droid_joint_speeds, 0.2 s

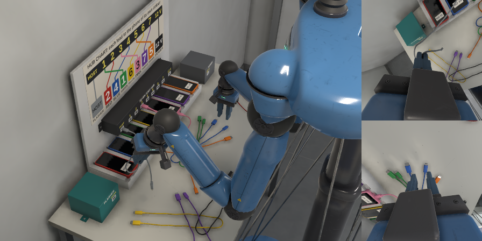R joints 22 -4 108 0 -103 71, 384 -340 852, 0 0 -100, -100 5 0, 26. L joints -2 1 137 0 -110 -43, 468 202 1054, 47 -1 -88, -63 -71 -32, 3. Torso joints 737. Base. Camera -89 1055 2106, 33 -68 -66, -90 -44 1

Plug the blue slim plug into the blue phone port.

[0.13, -0.13, 0.11, 0.01, 0.03, 0.48, 0.72, 0.00, 0.00, -0.01, 0.00, 0.00, 0.00, 0.95, 0.000, 0.000, 0.000, 0.00]
